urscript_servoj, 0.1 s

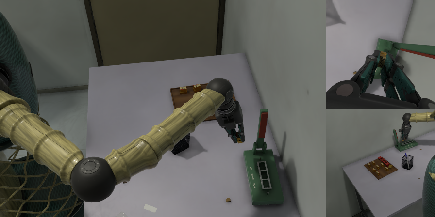R joints 103 65 74 93 -100 -73 -38, 830 -519 182, 31 -12 -94, 87 -36 33, 15. Torso joints 585. Base. Camera 333 -1285 1340, 19 63 -75, 94 -34 -5
servoj([1.8015, 1.1368, 1.2962, 1.6317, -1.7433, -1.2808, -0.6547])
rq_move(222)
set_torso([0.585])
set_base([0.000, 0.000, 0.0000])

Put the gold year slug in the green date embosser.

servoj([1.7686, 1.1024, 1.2949, 1.4446, -1.6472, -1.3075, -0.8547])
rq_move(255)
set_base([0.000, 0.000, 0.0004])
